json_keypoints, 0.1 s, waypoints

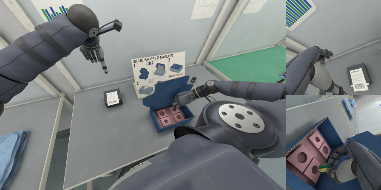R 271 -416 891, 37 2 -93, 17 98 9, 13, tips 15 32 124, 24 58 125, 6 62 126, -10 42 59, -21 40 54. L 565 -102 1149, 0 0 -100, -100 0 0, 96, tips 15 12 123, 21 -106 124, 4 -106 125, -13 -107 122, -28 -104 102. Base. Camera 112 -42 1422, 52 -35 -78, -56 -83 0
{"right": {"points": [226.6, -418.5, 1002.7, 268.0, -432.3, 889.6, 273.7, -399.7, 892.7], "thumb": [15.5, 31.9, 123.8], "index": [23.6, 58.0, 124.7], "middle": [6.4, 62.3, 126.2], "ring": [-9.9, 41.5, 59.1], "little": [-21.1, 40.4, 53.5]}, "left": {"points": [565.4, -101.5, 1269.4, 507.4, -101.6, 1149.4, 623.4, -101.6, 1149.4], "thumb": [15.1, 12.0, 123.1], "index": [21.1, -105.7, 124.2], "middle": [4.0, -106.2, 125.3], "ring": [-12.5, -106.9, 121.6], "little": [-28.1, -104.4, 102.2]}, "base": [0.0, 0.0, 0.000]}

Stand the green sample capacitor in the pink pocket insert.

{"right": {"points": [224.3, -420.7, 977.0, 267.1, -429.0, 864.8, 270.6, -409.4, 866.4], "thumb": [15.5, 36.9, 122.8], "index": [23.6, 57.0, 124.7], "middle": [6.2, 57.6, 124.2], "ring": [-10.1, 41.6, 58.7], "little": [-20.7, 40.3, 53.9]}, "left": {"points": [566.4, -101.9, 1269.2, 508.4, -102.0, 1149.2, 624.4, -102.0, 1149.2]}, "base": [0.4, 0.0, 0.001]}
